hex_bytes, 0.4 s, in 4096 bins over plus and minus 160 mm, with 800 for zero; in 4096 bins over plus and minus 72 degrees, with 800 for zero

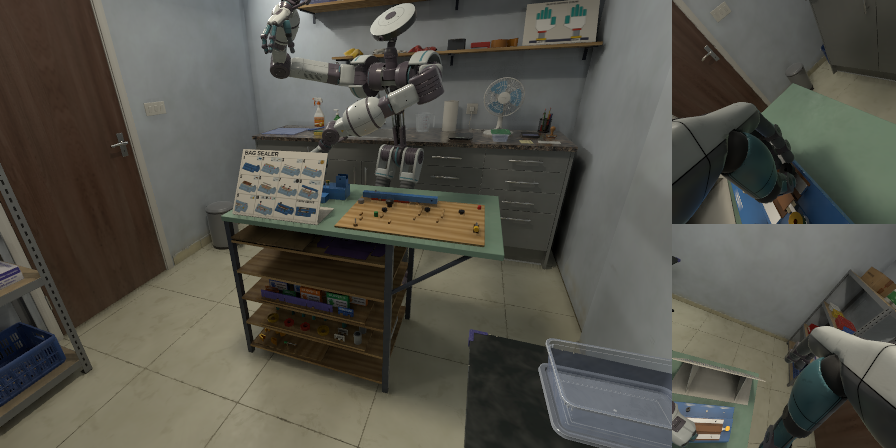R -244 -99 1715, 0 100 0, -63 0 -78, 119, tips 21 -14 152, 30 130 154, 6 130 155. L -104 477 1661, 0 100 -1, 78 -1 -62, 15, tips 21 -40 153, 34 -75 155, 9 -76 155. Base. Camera 1395, -2 41 91, 100 4 0

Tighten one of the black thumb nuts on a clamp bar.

8008008008008008000008008008008008008008008008008067F68068027FF8AAFF27FE8017FF7F27FD7F380280A7FB800800800
